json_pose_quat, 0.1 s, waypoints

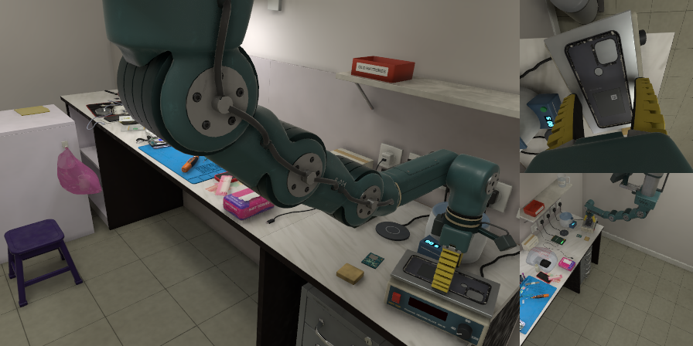R 543 -100 88, 0 -1 -100, -98 -21 0, 83. Base. Camera -188 -320 613, 60 68 -42, 76 -65 3
{"arm": {"position": [0.543, -0.100, 0.088], "rotation": [0.003, 0.779, -0.627, 0.003], "gripper": 0.083}, "base": [0.000, 0.000, 0.000]}

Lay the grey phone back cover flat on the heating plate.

{"arm": {"position": [0.540, -0.099, 0.114], "rotation": [0.004, 0.779, -0.627, 0.003]}}
